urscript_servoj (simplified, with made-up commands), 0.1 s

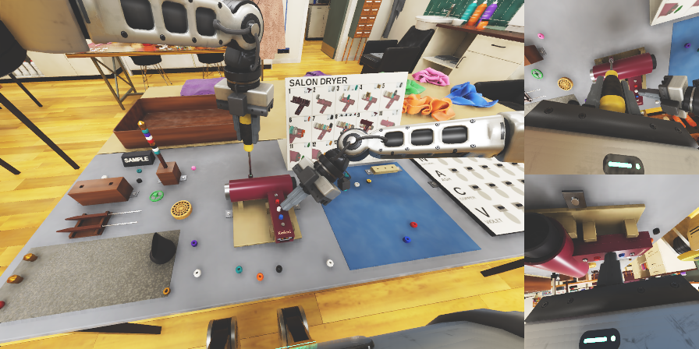R joints 93 56 -117 112 -49 44 103, 356 -107 74, -18 68 -71, -97 -25 0, 0. L joints 114 2 -112 70 -60 80 33, 482 -25 205, 0 0 -100, -45 -89 0, 29. Torso joints 384. Base. Head -8 47. Camera 118 -11 455, 68 -9 -73, -13 -99 0
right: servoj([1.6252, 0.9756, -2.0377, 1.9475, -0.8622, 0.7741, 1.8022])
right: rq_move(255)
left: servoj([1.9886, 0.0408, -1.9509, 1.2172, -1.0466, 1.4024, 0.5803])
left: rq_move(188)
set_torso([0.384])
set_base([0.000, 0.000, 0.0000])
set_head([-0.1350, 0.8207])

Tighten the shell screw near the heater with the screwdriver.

right: servoj([1.6199, 0.9687, -2.0393, 1.9429, -0.8632, 0.7701, 1.8017])
left: servoj([1.9666, 0.0515, -1.9305, 1.2248, -1.0772, 1.4082, 0.3966])
left: rq_move(210)
set_base([0.000, 0.000, 0.0001])
